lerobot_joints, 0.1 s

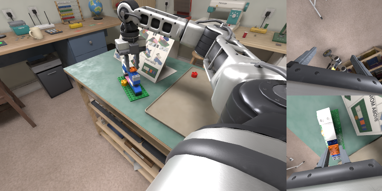R joints 85 63 -73 85 -93 102 44, 473 -393 123, 0 0 -100, -38 -92 0, 31. L joints 96 99 -84 113 -87 100 -120, 301 471 123, 0 0 -100, 72 -69 0, 110. Torso joints 325. Base. Head -47 42. Camera 97 -61 405, 51 -54 -67, -73 -68 0
{"right_j1.pos": 85.3, "right_j2.pos": 62.5, "right_j3.pos": -73.4, "right_j4.pos": 84.7, "right_j5.pos": -93.4, "right_j6.pos": 102.4, "right_j7.pos": 43.8, "right_grip.pos": 28, "left_j1.pos": 95.6, "left_j2.pos": 99.5, "left_j3.pos": -84.5, "left_j4.pos": 113.0, "left_j5.pos": -86.6, "left_j6.pos": 100.4, "left_j7.pos": -120.0, "left_grip.pos": 100, "t1.pos": 325.4, "forward.pos": 0.0, "left.pos": 0.0, "turn_left.pos": 0.0, "pan.pos": -47.0, "tilt.pos": 42.0}

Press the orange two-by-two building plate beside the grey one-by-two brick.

{"right_j1.pos": 84.6, "right_j2.pos": 62.7, "right_j3.pos": -73.5, "right_j4.pos": 84.8, "right_j5.pos": -93.6, "right_j6.pos": 101.6, "right_j7.pos": 43.8, "right_grip.pos": 0, "left_j1.pos": 95.6, "left_j2.pos": 99.4, "left_j3.pos": -84.5, "left_j4.pos": 113.0, "left_j5.pos": -86.6, "left_j6.pos": 100.4, "left_j7.pos": -120.0, "left_grip.pos": 100, "t1.pos": 325.4, "forward.pos": 0.1, "left.pos": 0.0, "turn_left.pos": 0.0, "pan.pos": -46.9, "tilt.pos": 42.0}
